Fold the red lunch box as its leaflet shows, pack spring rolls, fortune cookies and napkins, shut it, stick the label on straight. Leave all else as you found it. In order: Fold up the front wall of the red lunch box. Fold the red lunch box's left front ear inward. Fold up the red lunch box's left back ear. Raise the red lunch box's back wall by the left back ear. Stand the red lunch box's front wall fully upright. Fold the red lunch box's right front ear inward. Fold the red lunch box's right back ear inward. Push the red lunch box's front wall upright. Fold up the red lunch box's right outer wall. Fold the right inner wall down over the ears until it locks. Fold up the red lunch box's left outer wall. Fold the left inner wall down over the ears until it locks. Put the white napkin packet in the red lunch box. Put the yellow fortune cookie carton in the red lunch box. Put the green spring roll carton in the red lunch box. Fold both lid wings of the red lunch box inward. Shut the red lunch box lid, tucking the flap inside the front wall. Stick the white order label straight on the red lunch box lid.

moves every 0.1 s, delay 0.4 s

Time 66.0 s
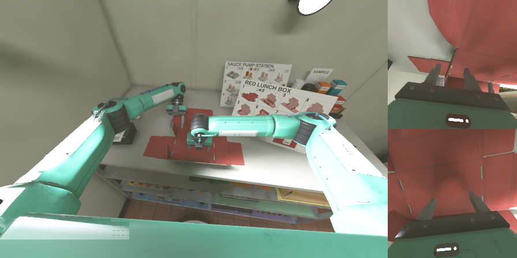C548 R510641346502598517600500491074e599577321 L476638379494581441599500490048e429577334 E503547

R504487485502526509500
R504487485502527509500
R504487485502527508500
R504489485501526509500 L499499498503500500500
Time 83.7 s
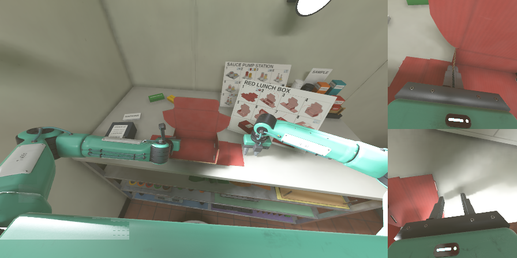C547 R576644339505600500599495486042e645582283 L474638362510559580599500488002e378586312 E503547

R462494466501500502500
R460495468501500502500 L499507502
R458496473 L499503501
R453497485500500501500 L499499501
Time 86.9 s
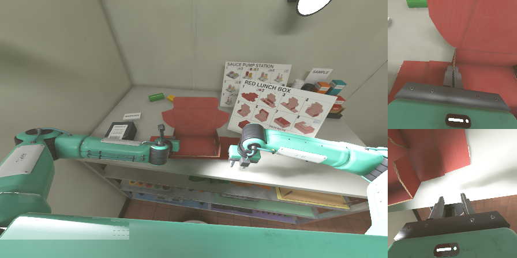C547 R555638321501600503599499486042e639585290 L474638362511556582599500487002e378586311 E503547

R527512526499500498500
R516516514
R506518504
R500516500
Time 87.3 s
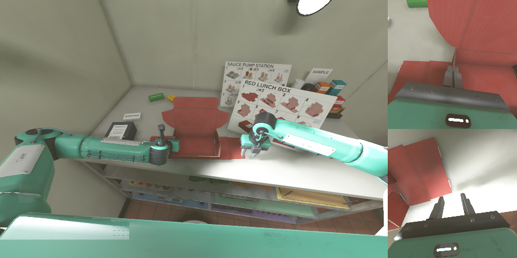C547 R573640338504600500599496486042e645581283 L474638362511556582599500487002e378586311 E503547

R499512499
hold
R500507499
hold
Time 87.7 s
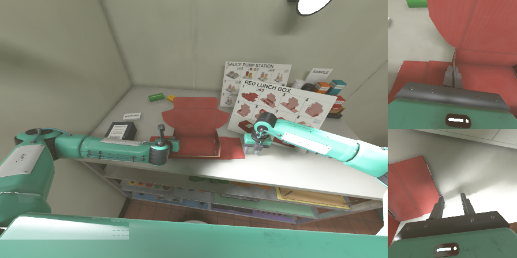C547 R578647342505600499599495486041e645583283 L474638362511556582599500487002e378586311 E503547

hold
R500496499
R498485498500502499500
R487472494502508501500
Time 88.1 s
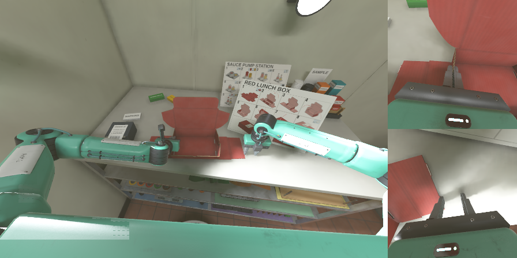C547 R578647342504600500599496486041e645583283 L474638362511556582599500487002e378586312 E503547

R476467487503516504500
R465469482504523506500
R459474479505528507500
R456478478505529508500
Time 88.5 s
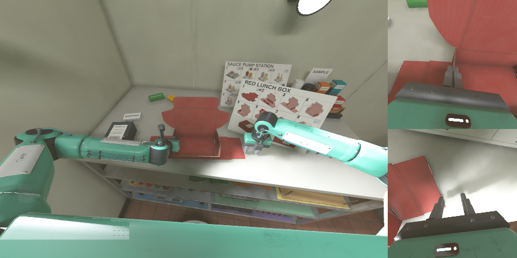C548 R576643341504600500599496484042e645582283 L474638362511556582599500487002e378586311 E503547

R457480479505530508500e487505515
R458485484504530508500
R459491490503529509500
R459497495502530510500
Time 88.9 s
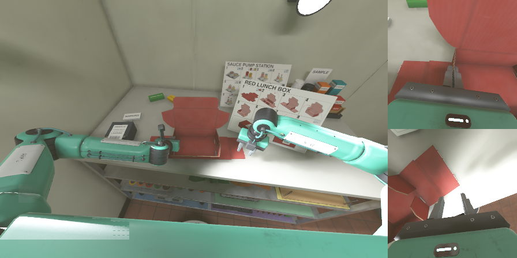C547 R558630332495600508583509445042e643582286 L474638362511556582599500487002e378586311 E503547

R460500498501530510500
R461502499501529510500
R462503499501529510500
R467506500502525509500
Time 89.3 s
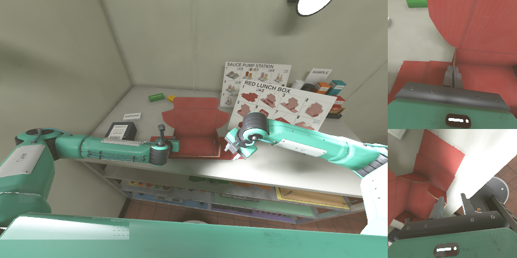C547 R540626328489598518550521416042e634588295 L474638362511556582599500487002e378586311 E503547

R474511502502520507500
R486518504502511504500
R496523505503504502500
R501522505503500501500
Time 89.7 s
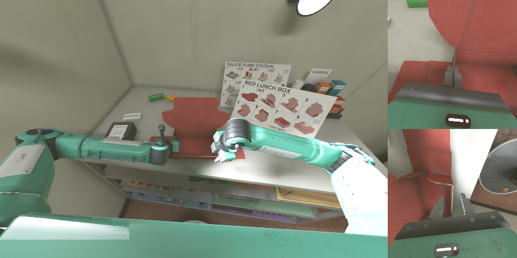C547 R525627328484596525512527404042e624595301 L474638362511556582599500487002e378586311 E503547

R502519504503500500500
R501510502
hold
hold
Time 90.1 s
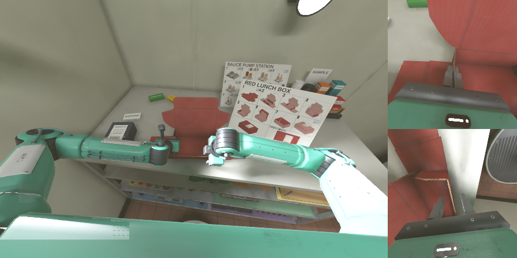C548 R520635330484594531497530405042e618603301 L474638362511556582599500487002e378586311 E503547

R501500500
R501500500500500500460
R501500500500500500460
R500499500500500500465
hold
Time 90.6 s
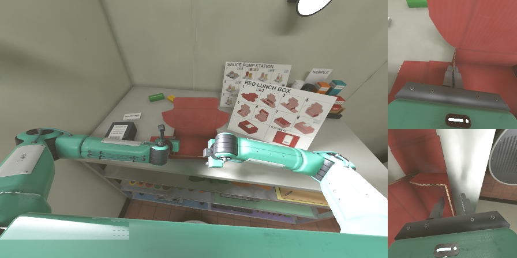C547 R520639331484593533497533405042e618605299 L474638362511556582599500487002e378586311 E503547

hold
L501507500501497500500
R500500499499499500500 L502505501499495500500
R501501500497499500500 L502501501496494501500
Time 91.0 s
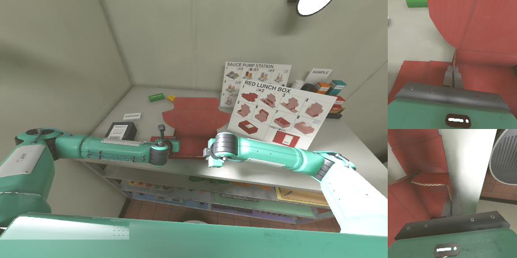C547 R520639331484593533497533406003e618605299 L474638362511556582599500487002e378586311 E503547

R501501502493499500500 L503498502493494501500
R501501504488499500500 L502497502494495501500
R501501506486499500500 L501497501495497501500e506494507
R501502506485500500500 L501497501
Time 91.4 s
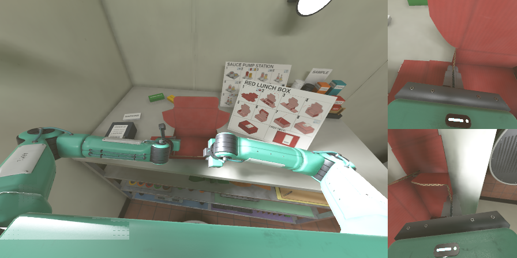C548 R520639331484593533497532405003e618605299 L474638362509559580599499490002e379586312 E503547

R501502505486500500500 L501498500
R500502504489500500500
R500502502493499500500
L500502499503500500500
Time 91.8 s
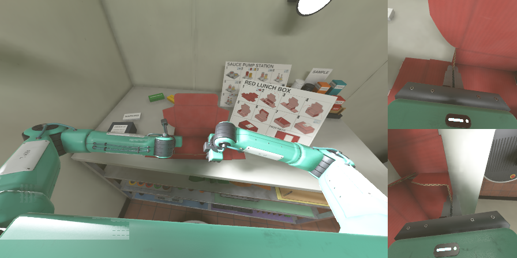C548 R520638333483597515497515401003e617603301 L475637362503566575600499496002e382585315 E503547

R500502500499500499500 L500504498506500500500
R500502499 L500507498508499500500
L500509498508499500500
L500510498506500501500
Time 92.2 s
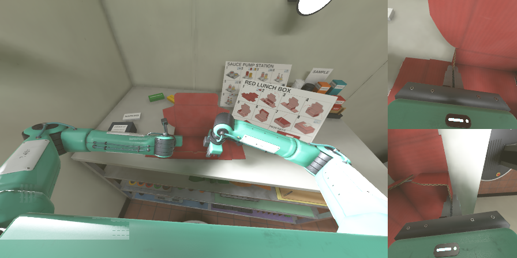C548 R520638334482598501497501400003e615602303 L475636362503566575600499496002e382584315 E503547

L500510499503500501500
L500509500502500500500
hold
hold
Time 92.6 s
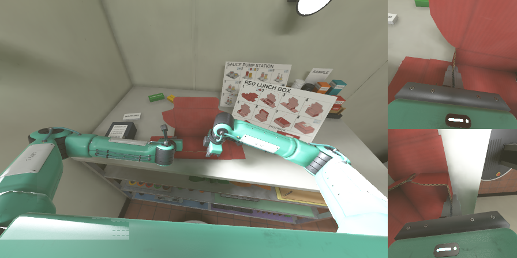C548 R520638335482598502496501400003e615602304 L475638362503556583600499497002e383588314 E503547

R500502499499499499540
hold
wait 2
R501498500
R503491500
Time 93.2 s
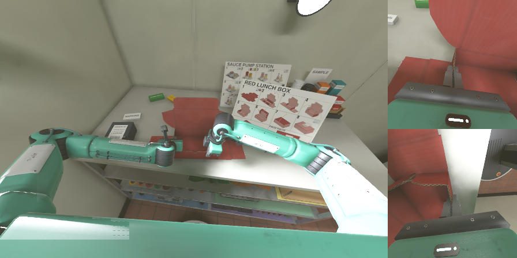C547 R520638335482598502496501400004e615602304 L475638362503555583600499497002e383589314 E503547

R506481500500499500500
R513472501500496499500
R519469503501491498500
R525480505502482497500
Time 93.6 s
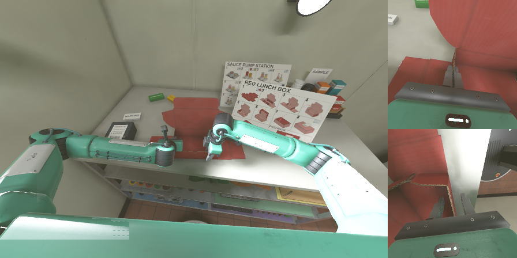C547 R520638334483599501497500400043e615602304 L475638362503555583600499497002e383589314 E503547

R530493507503474496500
R532500509503470495500
R532501509503469494500
R534503511503469495500
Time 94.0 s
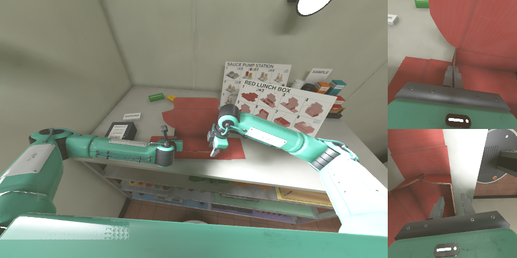C547 R525628335484599500504501400043e618596305 L475638362503555583600499497002e383589314 E503547

R535506512502469496500
R538509514502469496500
R540512516501469496500
R541514517501469496500
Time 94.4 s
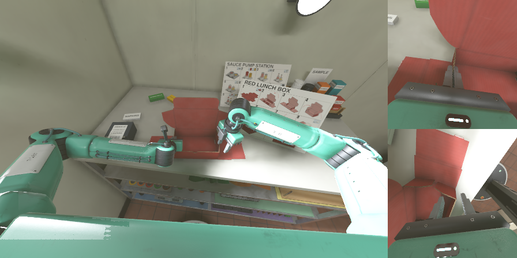C547 R539626338491600499545503411043e626589302 L475638362503555583600499497002e383589314 E503547

R542515517501469496500
R542515518500468496500
R539516517500470496500
R531520513500477497500
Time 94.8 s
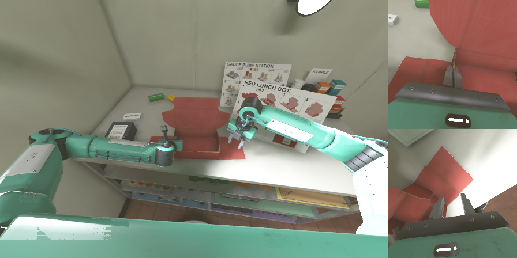C547 R555630344497600499581501441043e634585296 L475638362503555583600499497002e383589314 E503547

R521524508500486498500
R511523503500493499500
R504518501
R501514500
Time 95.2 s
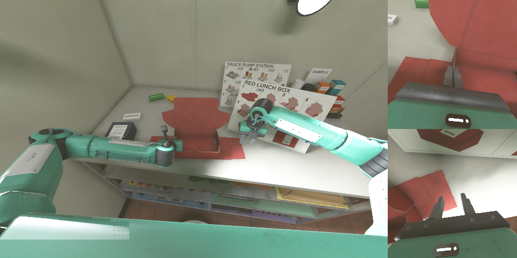C547 R573637352503600499599496483043e640582290 L475638362503555583600499497002e383589314 E503547

R499510499
R499505499
hold
hold
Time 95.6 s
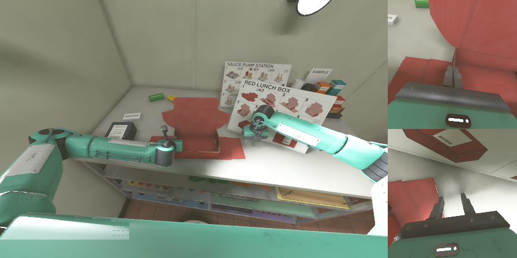C547 R580646354505600499600495497043e641584288 L475638362503555583600499497002e383589314 E503547

R497503498
R495501497
R492500497
R490500497
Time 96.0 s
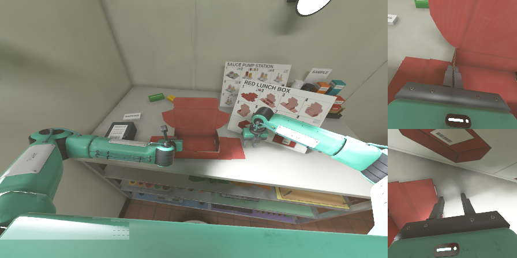C547 R580648354505600500600495497042e641585288 L475638362503555583600499497002e383589314 E503547

R491500498
R491500499
R491498499
R491495499
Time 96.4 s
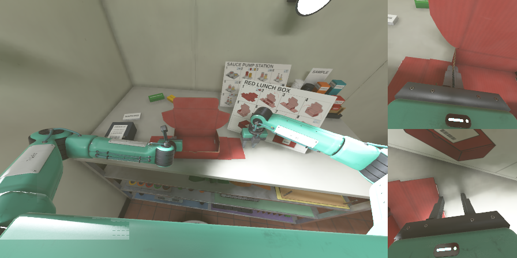C547 R578648353505600500600495497042e640585288 L475638362503555583600499497002e382589314 E503547

R491491499
R490488499
R487485499
R484482499
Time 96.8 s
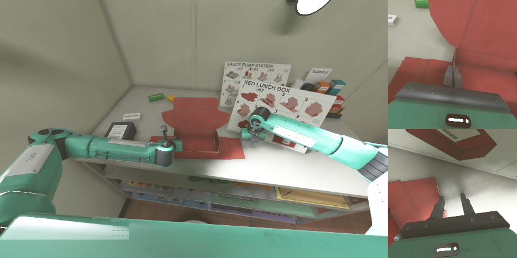C547 R577647353507600500600493496041e639585289 L475638362503555583600499497002e382589314 E503547

R479479499
R473480499
R464486500500499506500
R457495500500499510500
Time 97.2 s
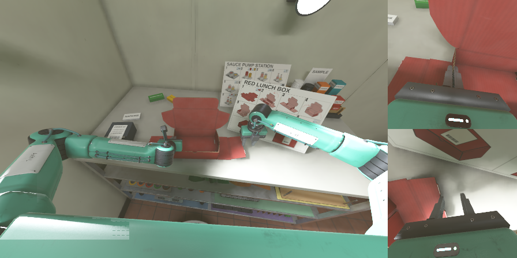C547 R576642353507600500600493496040e639584290 L475638362503555583600499497002e382589314 E503547

R459509500500500512500
R466515500501500513500
R473522499501500513500
R480525499500500510500
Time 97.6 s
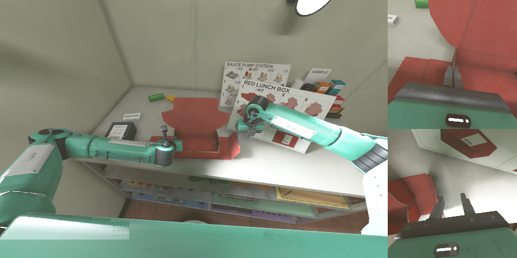C547 R566634354502600500600498497042e636582295 L475638362503555583600499497002e382589314 E503547

R488523500500500506500
R493518500
R496509500
R495503500
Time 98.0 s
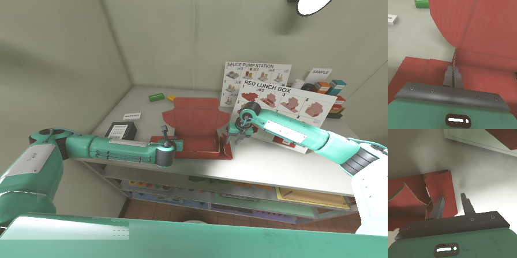C547 R553642354484599501599516496043e633588296 L475638362503555583600499497002e383589314 E503547

R492502500
R490502500
R490501500
R490500500500500501500
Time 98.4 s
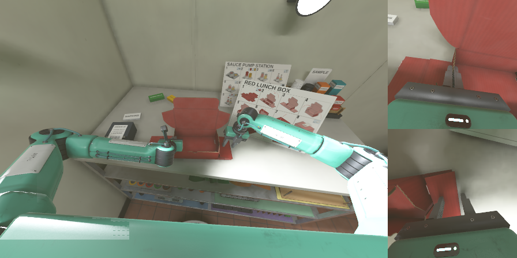C547 R550647354481598501598519497042e631592295 L475638362503555583600499497002e382589314 E503547

R490498500500500505500
R490495499500499510500
R491491499501499516500
R491486499501500520500
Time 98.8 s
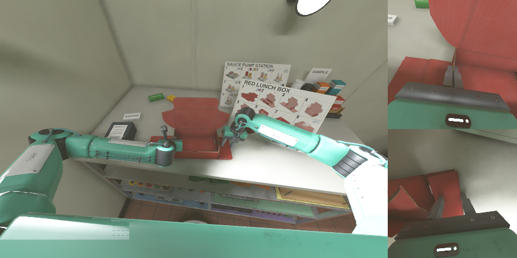C547 R548647354482598501598518496044e629593297 L475638362503555583600499497002e382589314 E503547

R490482499500500523500 L501510499
R489479499500499526500 L501510499
R487476500501499525500
R483475500501500522500
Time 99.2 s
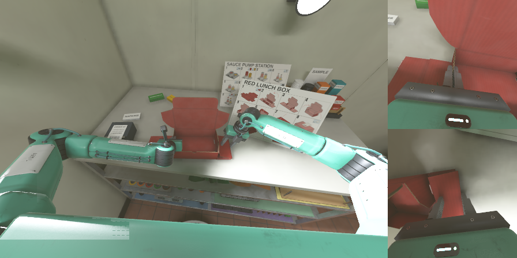C547 R547645354468595501595532496045e632593293 L474638362502555583600500498002e382589314 E503547

R477477500501500515500
R475481501501500506500
R476488502503501495500
R479496503506502486500
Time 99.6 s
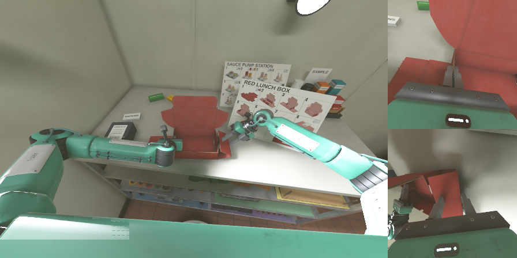C547 R545636354439579502579561497043e638596284 L474637363501554584600500499002e382589314 E503547

R483501504509503482500
R489504506511505481500
R493504507513505480500
R494504507514505481500
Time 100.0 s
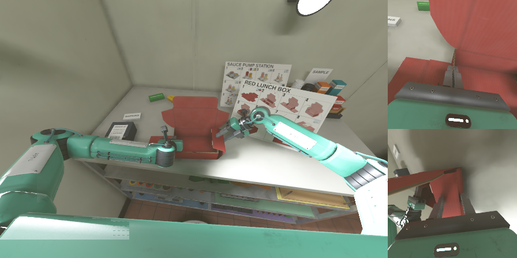C547 R536630355438578505578562498043e636597287 L475638362501553585600500499002e383590314 E503547

R496505507515505482500
R499507508516505482500
R500508509517505483500
R500508508518505485500
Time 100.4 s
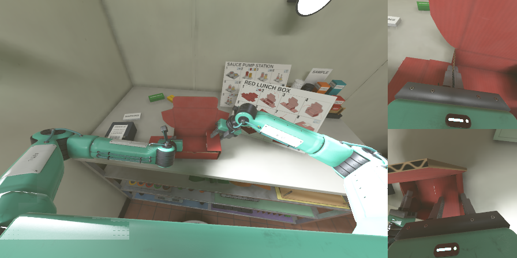C547 R531632357464590523593537501043e630593296 L475638362501553585600500499002e383590314 E503547

R501509508518505487500
R503513508517504490497
R504514507513502492500
R505509506509502495500
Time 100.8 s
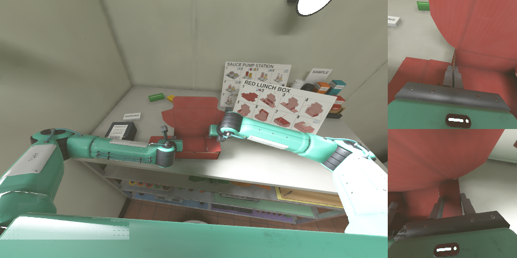C547 R531635361490588546599512500043e623592303 L475638362501554584600500499002e383590314 E503547

R503504503
R501501500501500499500
hold
hold
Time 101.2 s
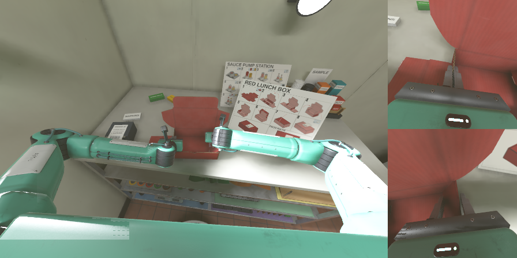C547 R531639364504576565600498496040e619596305 L475638362502554584600500498002e383590314 E503547

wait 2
R504500500501501499468
R506499500502501498500
R506499499
R503500500
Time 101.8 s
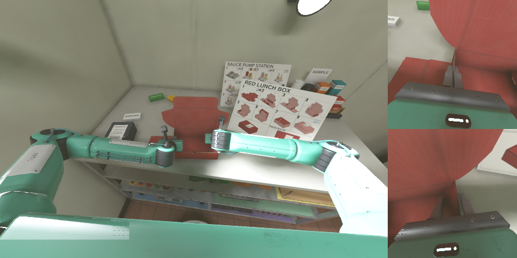C547 R532639364505574567600497496040e618596305 L475638362502554584600500498002e383590314 E503547

R499501500500501499500
hold
hold
R499500500500501498490
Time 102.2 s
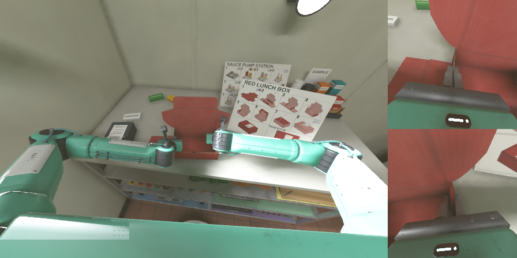C547 R533639364506573568600497495013e619596304 L475638362503554584600500497002e383589314 E503547

hold
R498501500500500498497
hold
R498501500500501498497
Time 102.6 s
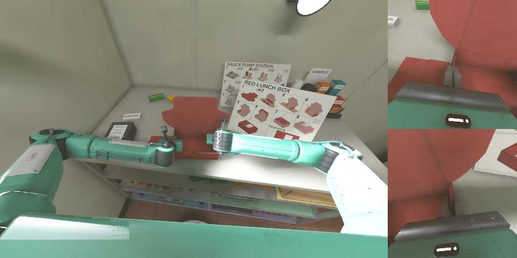C547 R533639364506573568600497495012e619596304 L475638362503554584600499497002e383589314 E503547

hold
R497500500500500498497
R497500500500500498497
hold
